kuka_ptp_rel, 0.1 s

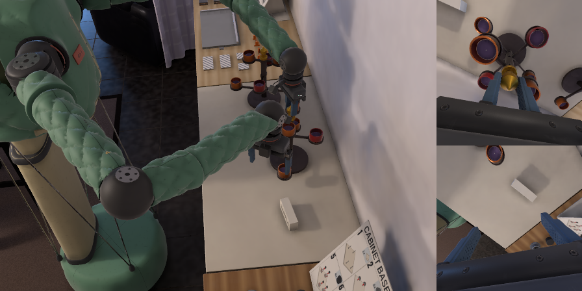R joints 94 60 -106 107 -93 76 -11, 764 -367 272, 0 0 -100, 85 -53 0, 110. L joints 87 13 -98 79 -92 81 -96, 873 -117 267, 0 0 -100, -31 95 0, 29. Torso joints 850. Base. Camera 634 -1355 1397, -2 70 -72, 100 -6 -8

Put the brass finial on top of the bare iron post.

L: PTP_REL {A1 -0.01, A2 0.00, A3 0.01, A4 -0.02, A5 0.02, A6 -0.04, A7 -11.74}
L: GRIP(0.0)
